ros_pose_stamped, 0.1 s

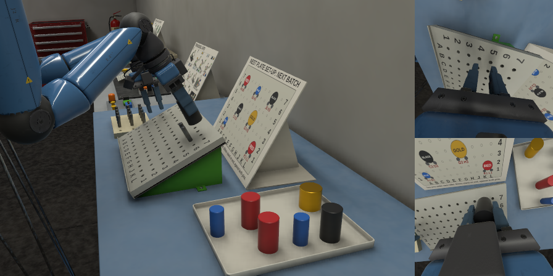R 479 -158 204, 46 -17 -87, -34 -94 1, 39. L 526 112 135, 12 -23 -97, 93 -32 19, 27. Base. Camera -27 -945 474, 54 76 -36, 81 -59 -4
right_pose: {position: {x: 0.4788, y: -0.1583, z: 0.2042}, orientation: {x: 0.953, y: -0.164, z: 0.251, w: 0.048}}
right_gripper: {position: 0.0393}
left_pose: {position: {x: 0.5262, y: 0.1121, z: 0.1348}, orientation: {x: 0.813, y: 0.567, z: -0.017, w: 0.128}}
left_gripper: {position: 0.0268}
base: {forward: 0.0000, left: 0.0000, turn_left: 0.000}

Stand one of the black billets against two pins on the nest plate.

right_pose: {position: {x: 0.4851, y: -0.1423, z: 0.1809}, orientation: {x: 0.951, y: -0.167, z: 0.257, w: 0.048}}
right_gripper: {position: 0.0293}
left_pose: {position: {x: 0.5383, y: 0.1619, z: 0.1259}, orientation: {x: 0.813, y: 0.568, z: -0.055, w: 0.115}}
